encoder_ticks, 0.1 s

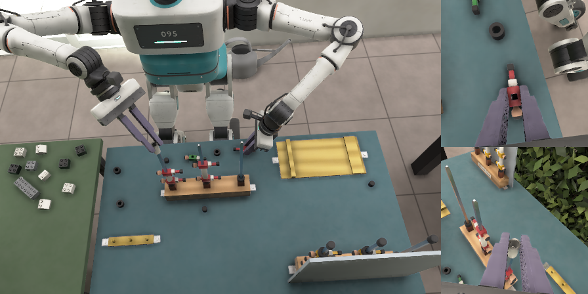R joints 127 40 -104 110 -78 49 26, 509 -23 1052, 48 52 -71, 74 -68 0, 17. L joints 97 71 -122 119 -81 53 -54, 352 235 719, -3 -37 -93, -100 8 0, 17. Torso joints 250. Base. Camera 943 182 1835, -47 -3 -88, 1 100 -4
3499,2505,860,3302,1162,2601,2343,17,3156,2854,661,3405,1124,2651,1428,17,250,0,0,2048

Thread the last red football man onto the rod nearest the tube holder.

3470,2510,824,3341,1091,2552,2388,0,3154,2851,660,3402,1123,2648,1428,0,250,0,0,2048
